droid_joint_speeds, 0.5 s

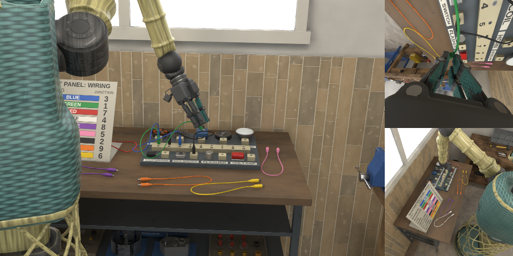R joints 128 11 -29 120 -46 -25 -31, 445 -601 171, -37 -43 -82, 74 -68 1, 11. Torso joints 845. Base. Camera -1227 -275 775, 92 -16 -35, -17 -99 2

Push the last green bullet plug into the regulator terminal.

[0.41, 0.69, 0.26, -0.24, 0.27, -0.08, -0.29, 1.00, 0.000, 0.000, 0.000, 0.000]
